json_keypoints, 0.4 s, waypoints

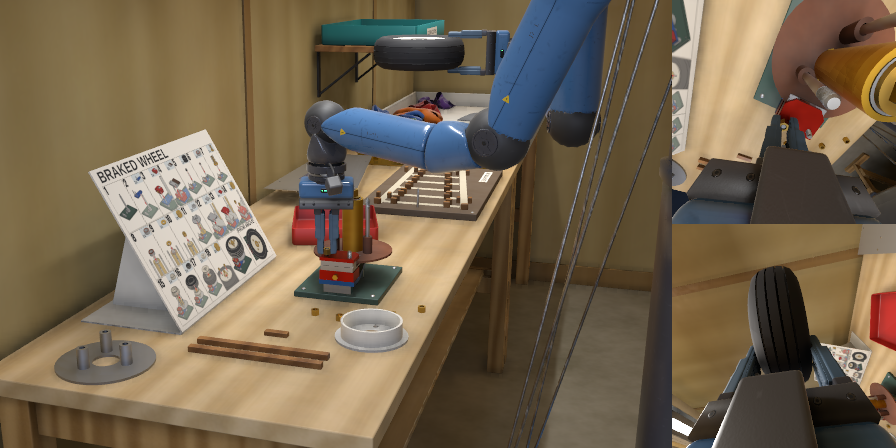R 334 -493 401, 100 5 0, 0 0 -100, 68. L 506 40 99, 0 0 -100, -98 -18 0, 12. Camera 179 1456 556, 21 -94 -28, -98 -21 -1
{"right": {"points": [214.2, -499.5, 401.8, 334.2, -493.3, 445.3, 334.0, -493.4, 357.6]}, "left": {"points": [506.5, 39.8, 219.1, 490.6, 36.7, 99.1, 522.1, 42.5, 99.0]}}

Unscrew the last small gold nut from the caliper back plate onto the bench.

{"right": {"points": [213.9, -498.0, 401.5, 332.7, -491.7, 443.2, 334.6, -491.8, 365.6]}, "left": {"points": [505.1, 41.8, 218.8, 500.3, 32.6, 98.8, 510.0, 50.1, 98.8]}}
